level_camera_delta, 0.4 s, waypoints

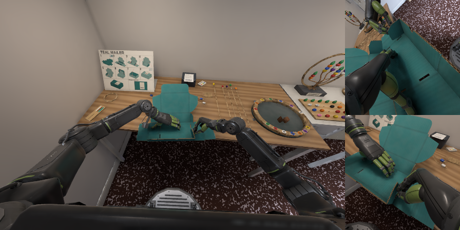R 133 568 352, -49 86 -13, -25 0 97, 0, tips 15 41 124, 23 50 125, 6 50 125, -9 41 61, -21 40 55. L -42 618 399, 0 100 2, -100 0 3, 96, tips 15 36 106, 21 -130 107, 4 -130 108, -12 -131 104, -31 -125 83. Base. Head 2 50. Camera 1417, 0 77 64, 100 0 0

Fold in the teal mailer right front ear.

R446512484500468500500t500504498i500499499m500498499r500499501l500500500 L496510497499500506500t500500500i500500500m501509507r500500500l500500500 B500500500
